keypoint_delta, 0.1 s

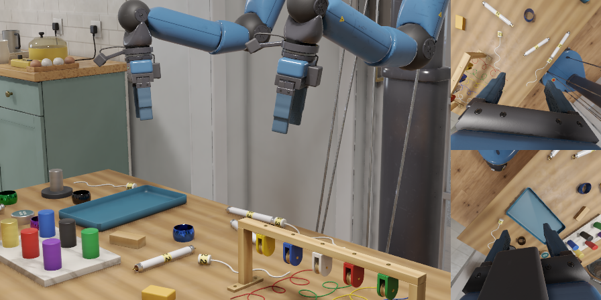R -193 315 1713, 7 99 -10, 22 -11 -97, 71. L 113 276 1392, -15 99 4, 35 1 94, 81. Base. Camera 527, 0 23 97, 100 1 0

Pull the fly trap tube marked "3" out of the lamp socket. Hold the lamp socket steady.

R524521493546495452509491506 L515530510471490488488497561 B500500500
